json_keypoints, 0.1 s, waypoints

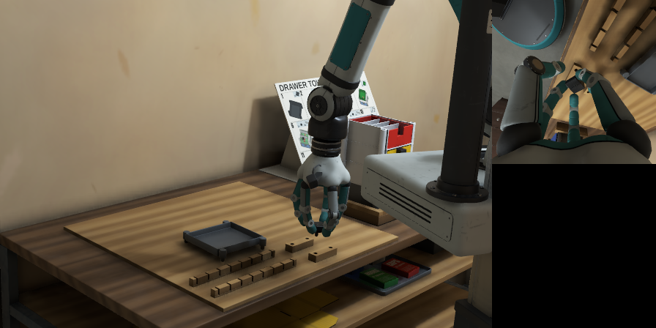R 379 171 896, 0 0 -100, 100 -9 0, 54, tips 0 -36 147, 17 -5 152, 20 28 147, -20 28 147, -19 -4 152. Base. Camera -932 890 1447, 89 -37 -28, -37 -93 5
{"arm": {"points": [379.2, 170.5, 1015.9, 342.1, 174.2, 895.9, 416.2, 167.7, 895.8], "thumb": [0.0, -36.2, 147.1], "index": [16.7, -5.2, 151.7], "middle": [20.5, 27.9, 146.8], "ring": [-20.4, 28.3, 146.8], "little": [-18.6, -4.2, 152.2]}, "base": [0.0, 0.0, 0.000]}

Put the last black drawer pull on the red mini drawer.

{"arm": {"points": [409.4, 143.7, 1097.7, 373.2, 138.7, 977.7, 446.6, 138.5, 978.0], "thumb": [0.0, -36.3, 147.1], "index": [7.5, -4.2, 147.9], "middle": [20.3, 27.6, 146.8], "ring": [-20.4, 28.4, 146.8], "little": [-9.1, -3.3, 148.6]}, "base": [0.2, 0.9, 0.000]}
